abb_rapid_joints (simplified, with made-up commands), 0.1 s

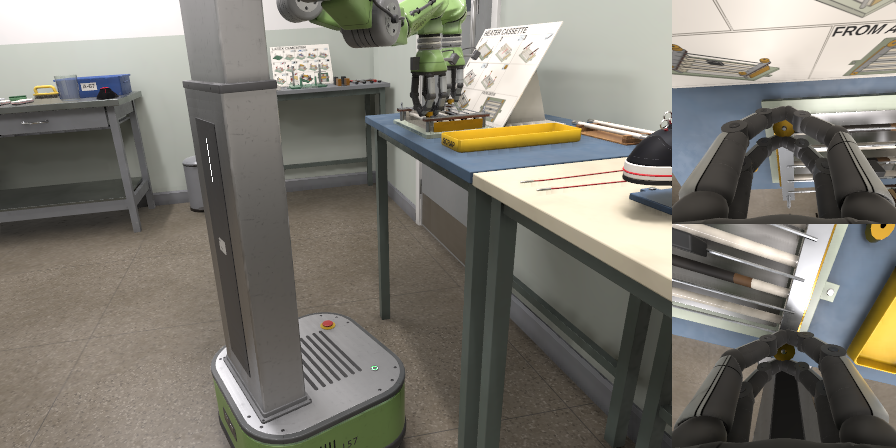R joints -28 -34 84 54 132 131 -107, 404 -29 889, 0 0 -100, -6 -100 0, 0, tips 19 -2 145, 18 5 147, -18 2 144, -18 -5 147. L joints -7 29 32 39 44 -124 115, 631 133 888, 0 0 -100, -42 -91 0, 0, tips 19 4 145, 18 -2 145, -18 -4 146, -18 2 145. Torso joints 735. Base. Camera -434 -1000 1055, 46 82 -35, 86 -51 -6
T_ROB_R: MoveAbsJ [-27.6,-33.6,83.8,54.2,132.1,131.4,-106.8], v10, fine, tool0;
T_ROB_R: g_MoveTo 0.0;
T_ROB_R: Set_thumb [18.9,-1.7,144.5];
T_ROB_R: Set_index [18.4,5.3,147.1];
T_ROB_R: Set_middle [-18.4,1.6,144.4];
T_ROB_R: Set_ring [-18.4,-5.4,146.9];
T_ROB_L: MoveAbsJ [-6.6,29.1,32.1,38.7,43.5,-124.3,115.2], v10, fine, tool0;
T_ROB_L: g_MoveTo 0.0;
T_ROB_L: Set_thumb [18.9,4.2,145.2];
T_ROB_L: Set_index [18.4,-2.3,144.6];
T_ROB_L: Set_middle [-18.4,-4.1,146.1];
T_ROB_L: Set_ring [-18.4,2.1,144.6];
Set_torso [734.9];
Set_base [0.0,0.0,0.0];

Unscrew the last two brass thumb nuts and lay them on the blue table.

T_ROB_R: MoveAbsJ [-27.6,-33.7,84.2,53.8,132.1,131.4,-136.8], v20, fine, tool0;
T_ROB_R: Set_thumb [18.1,13.7,135.6];
T_ROB_R: Set_index [18.4,-25.0,128.5];
T_ROB_R: Set_middle [-18.4,-21.8,129.8];
T_ROB_R: Set_ring [-18.4,23.8,128.3];
T_ROB_L: MoveAbsJ [-6.7,27.9,36.0,34.8,42.6,-122.6,144.3], v200, fine, tool0;
T_ROB_L: g_MoveTo 0.3;
T_ROB_L: Set_thumb [18.2,-12.8,134.9];
T_ROB_L: Set_index [18.4,21.0,129.6];
T_ROB_L: Set_middle [-18.4,22.9,129.1];
T_ROB_L: Set_ring [-18.4,-21.9,129.0];
